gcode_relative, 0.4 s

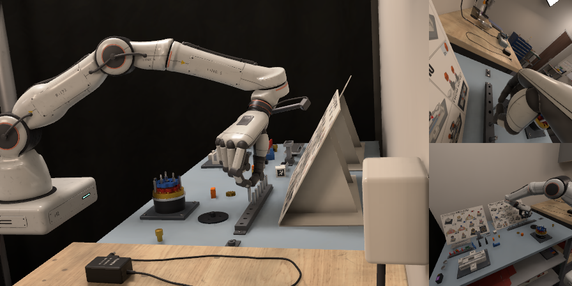R 699 4 72, -4 -11 -99, -44 -89 12, 0, tips 24 54 155, 26 77 157, 9 62 93, -14 58 83, -31 58 75. Base. Camera 948 -1182 424, -26 95 -19, 96 25 -9

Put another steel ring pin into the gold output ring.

G91 G1 X-57.8 Y7.9 Z48.1 A0.0 B0.0 C4.6 S0.0
M100 (middle) 0.1 1.2 -2.5
M100 (ring) -0.9 1.9 -2.0
